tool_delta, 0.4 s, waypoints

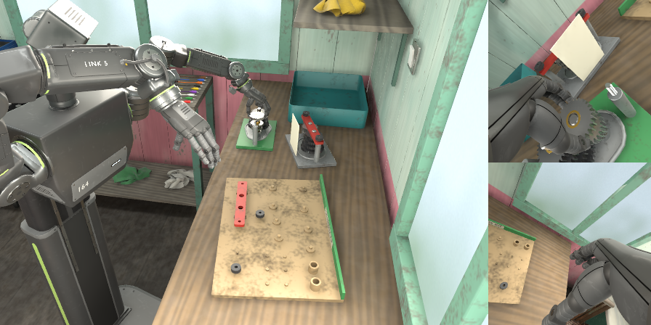R -100 466 700, 0 100 0, 89 0 -46, 81, tips 13 -10 103, 18 89 104, 3 90 105, -11 90 102, -24 88 86. L 56 768 1428, 0 100 0, -99 0 14, 49, tips 13 -8 105, 21 -69 105, 6 -69 105, -9 -36 47, -18 -35 43. Base. Camera 883, 0 57 82, 100 0 0

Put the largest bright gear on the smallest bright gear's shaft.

R500500500 L500500510500500500485t503472495i498515498m500512497r500500500l501501501 B500500500
